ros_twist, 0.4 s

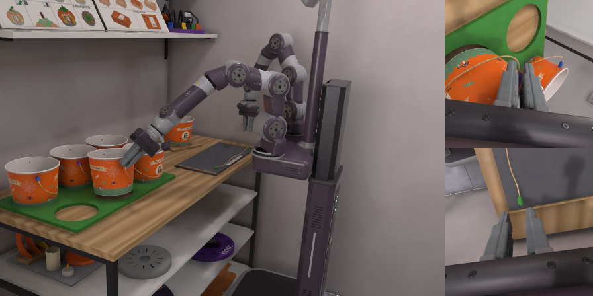R 309 -291 120, 0 0 -100, 100 -6 0, 22. L 449 569 160, 43 57 -69, 32 62 71, 10. Base. Camera -344 1665 628, 36 -89 -29, -92 -39 6

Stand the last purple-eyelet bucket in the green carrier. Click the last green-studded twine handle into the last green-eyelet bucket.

right_twist: {linear: {x: 0.000, y: 0.000, z: 0.000}, angular: {x: 0.00, y: 0.00, z: 0.00}}
right_gripper: {position: 0.022}
left_twist: {linear: {x: -0.002, y: 0.001, z: -0.043}, angular: {x: 0.02, y: -0.02, z: 0.00}}
left_gripper: {position: 0.000}
cmd_vel: {linear: {x: 0.000, y: 0.000}, angular: {z: 0.000}}
